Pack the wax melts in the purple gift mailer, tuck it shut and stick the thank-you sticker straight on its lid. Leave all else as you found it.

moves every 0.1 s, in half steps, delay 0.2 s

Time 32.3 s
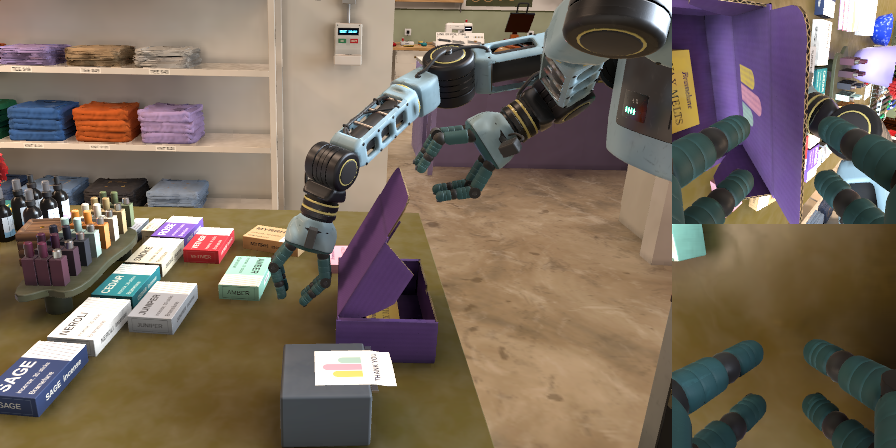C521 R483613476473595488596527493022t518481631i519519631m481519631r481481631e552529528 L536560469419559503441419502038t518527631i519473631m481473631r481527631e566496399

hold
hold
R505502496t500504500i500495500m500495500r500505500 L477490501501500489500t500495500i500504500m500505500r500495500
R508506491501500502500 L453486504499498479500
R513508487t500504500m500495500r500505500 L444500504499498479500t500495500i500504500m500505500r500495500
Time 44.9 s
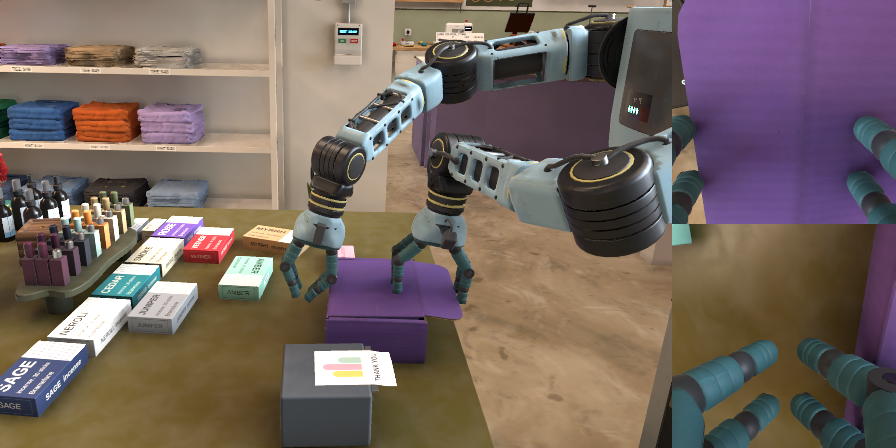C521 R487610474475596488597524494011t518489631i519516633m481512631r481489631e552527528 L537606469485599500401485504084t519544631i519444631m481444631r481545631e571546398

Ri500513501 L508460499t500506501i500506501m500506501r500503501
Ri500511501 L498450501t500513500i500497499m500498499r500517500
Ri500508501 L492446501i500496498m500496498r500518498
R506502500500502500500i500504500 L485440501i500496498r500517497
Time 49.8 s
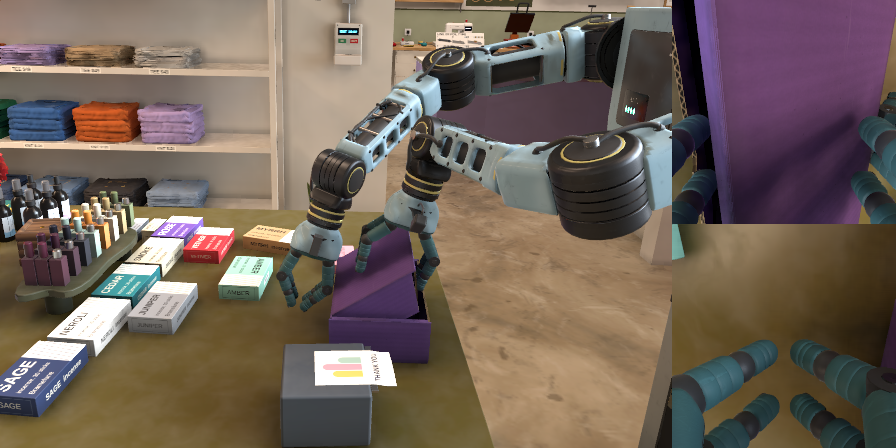C521 R485615475472595488596527490007t518489631i519512631m481511631r481489631e553530528 L522599470473596501404473506083t519550631i519451631m481451631r481550631e568542399

Ri500501501 L508506499498500482500
L510506499499500484500
R500498500499500498500 L514508497499500485500i500502500m500501500
R496496499499500496500m500500501 L516510499499500485500t500498500i500502500
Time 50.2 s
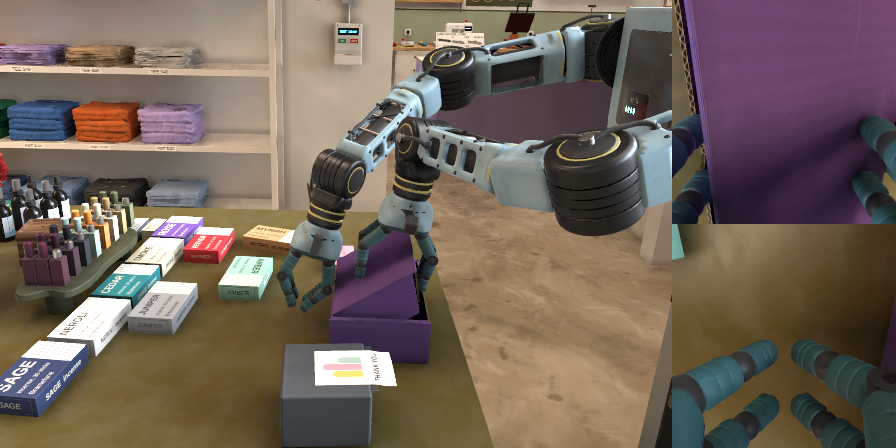C521 R485615475472595488596527490007t518489631i519512631m481512631r481489631e553530528 L523601470484599501401484506085t519551631i519451632m481451631r481551631e568542402

R490492501500500494500i500499499 L516514499499500485500t500497500r500497501
R488490502499498492500m500499500 L516514499499500485500t500496500i500502500
R489486504501498489500 L516516499498500482500t500495501r500494501
R489486506500498487500i500499500 L516520499499500479500t500493501
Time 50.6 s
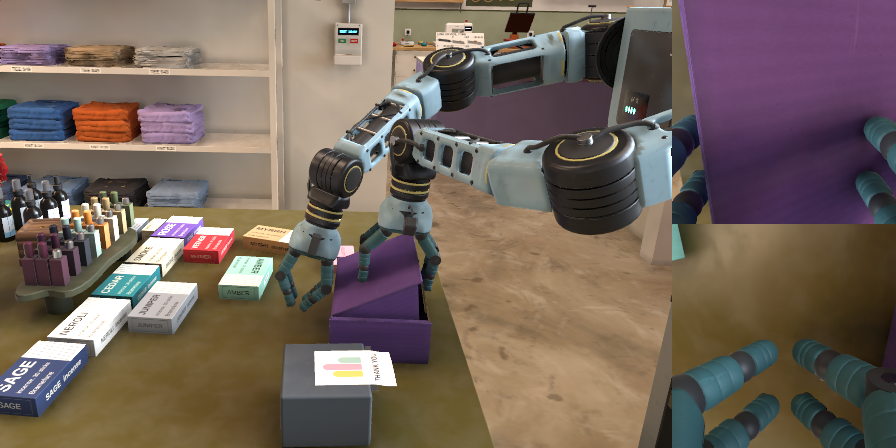C521 R484615475473596488596526490008t518489631i519512632m481512632r481489631e553530527 L524601470491600500401491506087t519554630i519450631m481450631r481554630e568542403

R492482507499498490500 L514524497498500475500t500491502m500500501r500490502
R494482508499500492500 L512528498498500475500t500489502i500499500m500499500r500488502
L509528497499500477500t500486503r500486503
R498492505 L509530497t500485503r500484503
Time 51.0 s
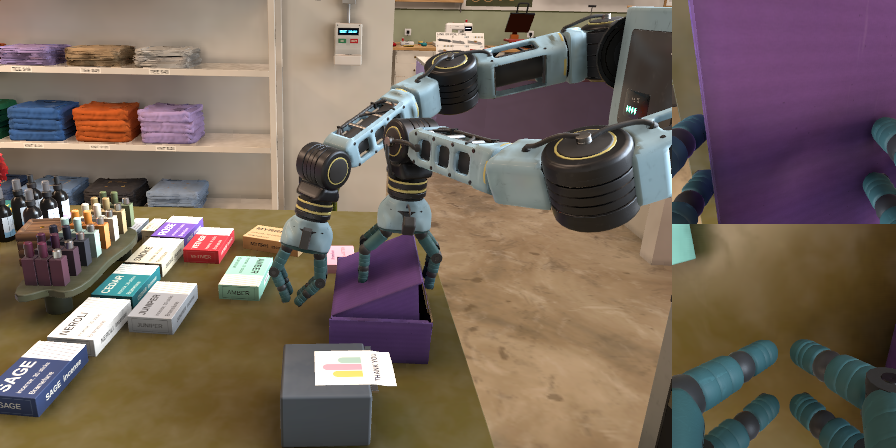C521 R483613476479597488598520491006t518489631i519511631m481511631r481489631e553531524 L525601470497600500400497506090t519557629i519451631m481451631r481558629e568542405

R499496503499500498500 Lt500483503r500483503
Lt500482503r500482503
Lt500481503r500481503
R500500500 Lt500481503r500480503
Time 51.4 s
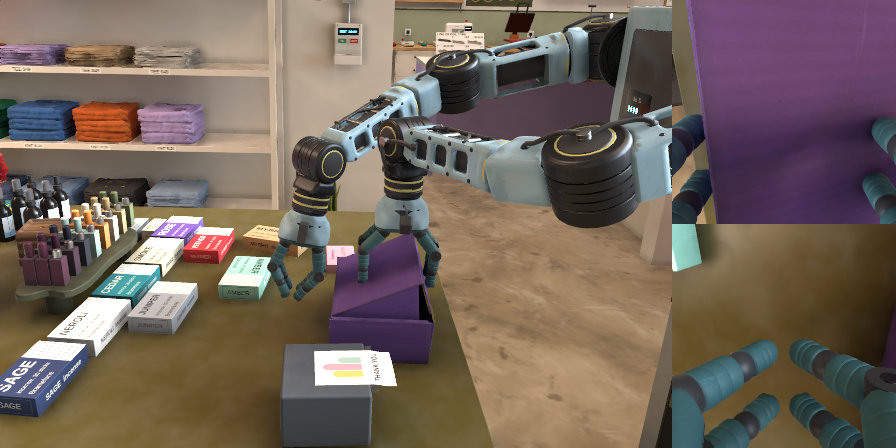C521 R482611477481597488598518491006t518489631i519511631m481511631r481489631e553531523 L525601470499600500400499506091t519557629i519450631m481450631r481557629e568542407

R502502499501500502500 L514530497t500480502r500479503
R507510496501500508500 L512520498498502488500t500480502r500479503
R514518493501502515500 L508510497498502494500t500479502r500478503
R520520491501502516500e500488525 L508498497499500503500t500479503i500503500m500503501r500478503
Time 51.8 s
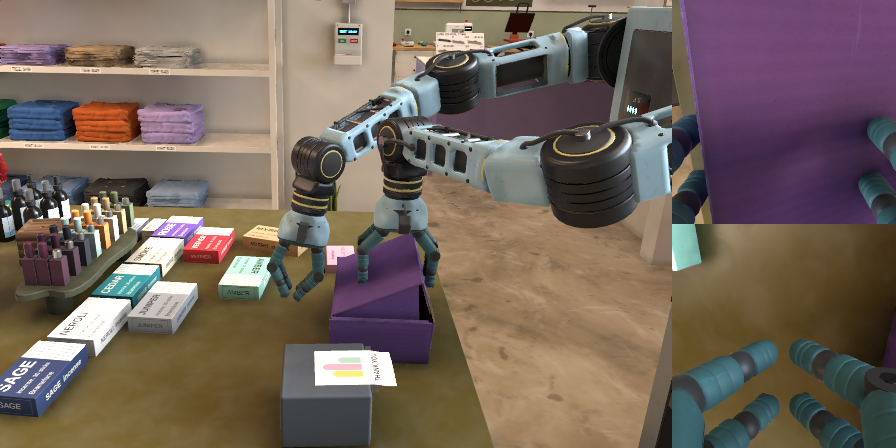C521 R482612477481597487598518491006t518489631i519511631m481511631r481489631e553531523 L525601470499600500400499506090t519554630i519448631m481448631r481554630e568541407

R522518490501502516500 L503484497501500515500e497492478
R519510494 L501474497502500525500t499490501i500507500m500507501e496488470
R513504495 L499474498502500531500t499498500i500507500m500507501r500495500
L497476499503500535500t500511499i500502500m500502500r500509499
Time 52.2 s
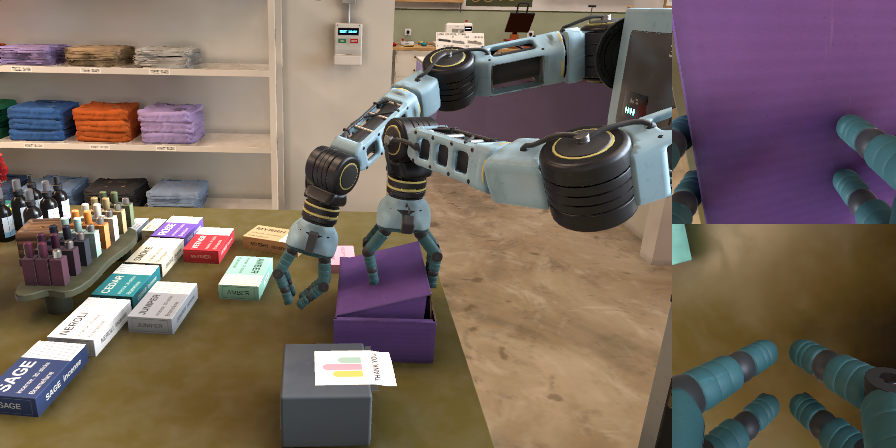C521 R484615476473596488596526490006t518489631i519511631m481511631r481489631e552530527 L525601470494600500400494506072t519536633i519447631m481447631r481537633e568542405

L500480500504500537500t500515499r500515499
L500486500503500528500t501512499i500499501m500499500r500514499
Ri500501500 Lt500506499m500501500r500509499
Lt500503499i500502501
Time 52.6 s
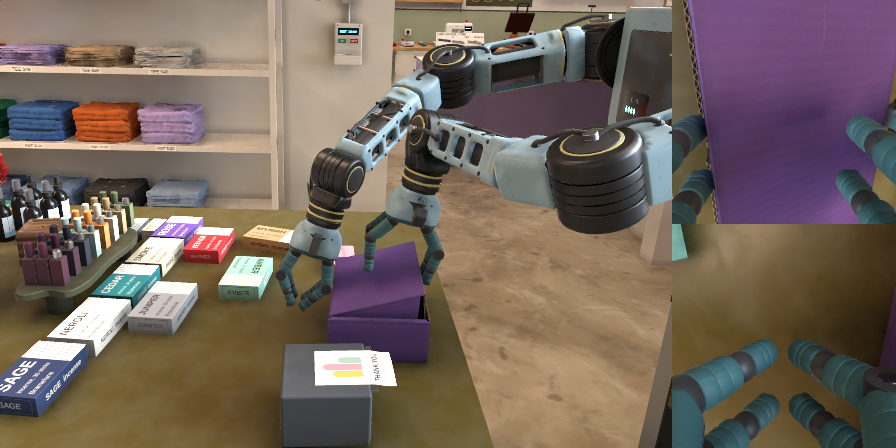C521 R485615475472595488596527490005t518489631i519510631m481511631r481489631e552529528 L524597470475597501403475506081t518546632i519449630m481449631r481544632e568540399

Ri500502500 Lm500503500r500502499
Li500504500m500504500
Li500505501
R506500498m500501500 L506500498m500505501
Ri500503501 L528504497499500496500i500505501m500505501
L556508496500500494500i500506501m500506501
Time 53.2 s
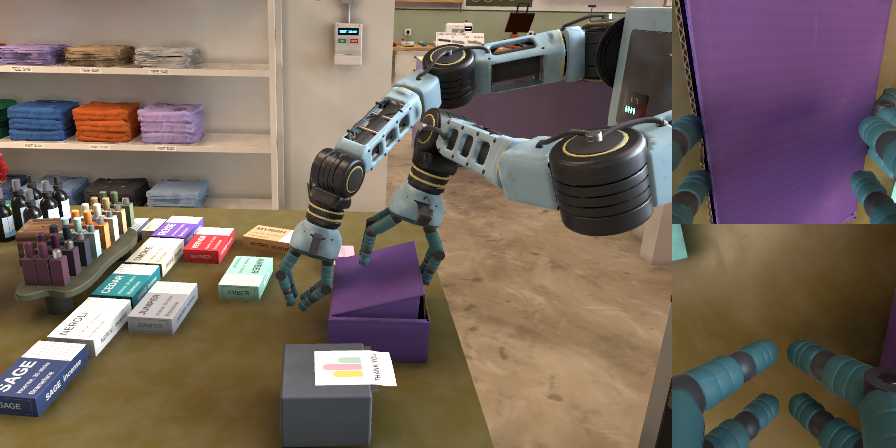C521 R485615475472595488596527490005t518489631i519510631m481511631r481489631e552529528 L524596470471596502405471506087t518550631i519448631m481448630r481550631e568540397

Ri500503501 L574514494499500490500
L578520494500500487500i500500499m500499500
L564526495499500485500i500498499
Ri500501500 L546530497499500485500
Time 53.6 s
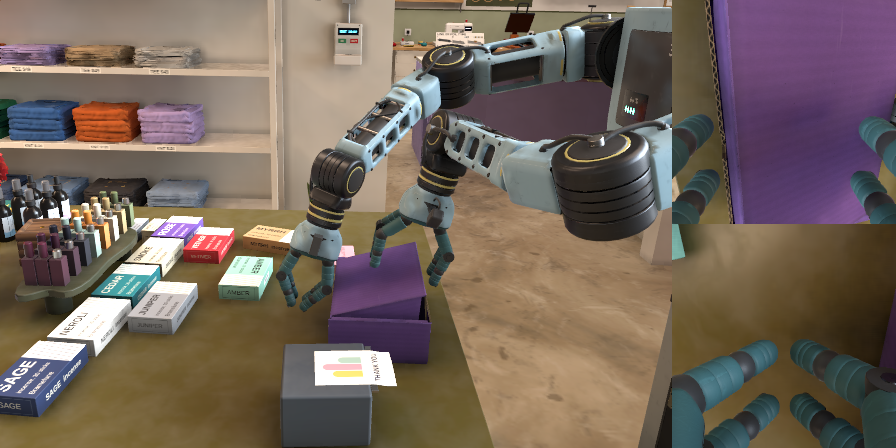C521 R485615475472595488596527490007t518489631i519512631m481511631r481489631e552529528 L530597469473596502404473506082t518550631i519452632m481452631r481550631e569542396

L528530497499500485500i500498500
L518530498498500488500
Ri500499500 L512530498498500488500t500499500
L510528499499500490500
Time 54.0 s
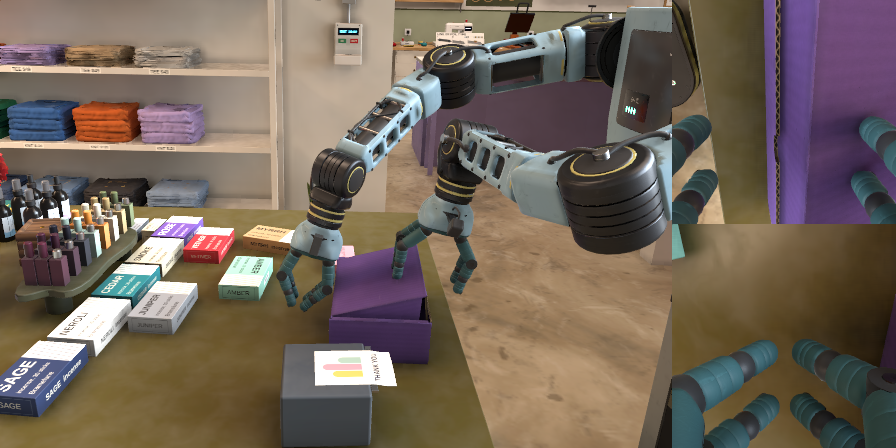C521 R485615475472595489596527490008t518489631i519513632m481511631r481489631e552529528 L538601469480598501402480506084t518551631i519451631m481451631r481551631e570544395

L506526498
L506522498r500498501
L504516499t500498501r500497501
Ri500499500 L504510499
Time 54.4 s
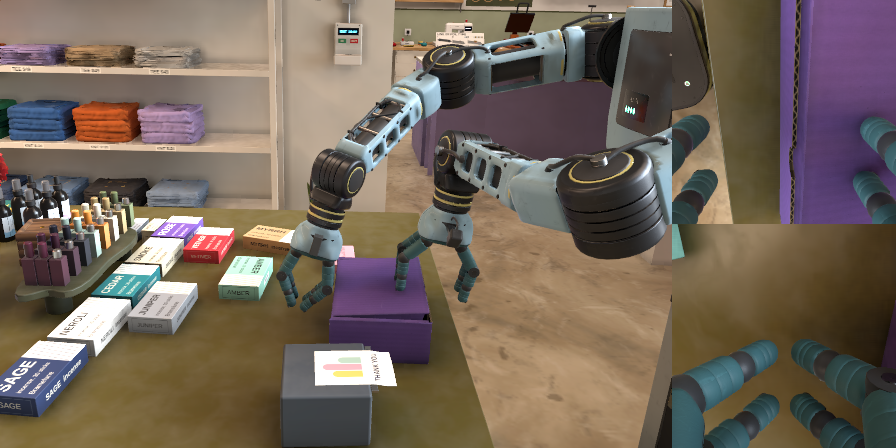C521 R485615475472595489596527490007t518489631i519512632m481511631r481489631e552529528 L539606469485599501401485506085t518551631i519450631m481451631r481552631e571546396

hold
Lr500497500
Lr500497500
Lt501498500
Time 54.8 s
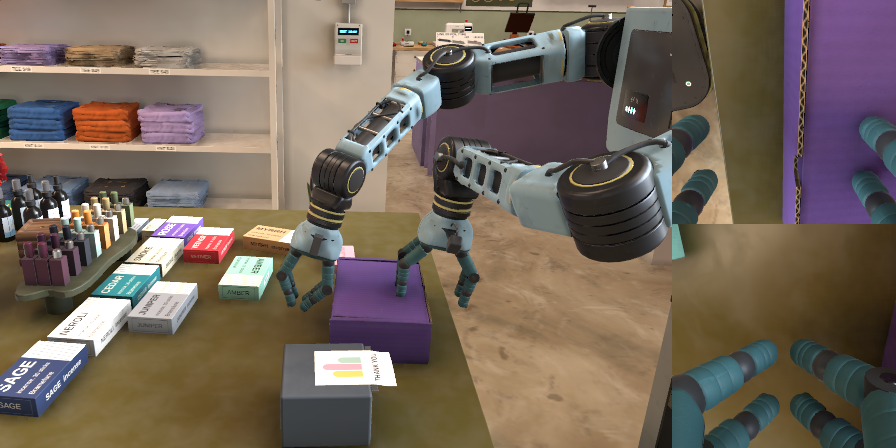C521 R485615475472595489596527490006t518489631i519511632m481511631r481489631e552529528 L539608469486599501401486506085t518551631i519450631m481451631r481551631e571547396

R502498499 L504496499t500494500i500506500m500505500r500493500
R492488501 L508476499501500502500t500489500i500512500m500511500r500488500
R483476506 L513454495499500504500t500489500i500512500m500511500r500488500
R484456516 L514442480500498519500t500489500i500512500m500511500r500488500
R493436530 L512444462500498532500t500496500i500507500r500493500
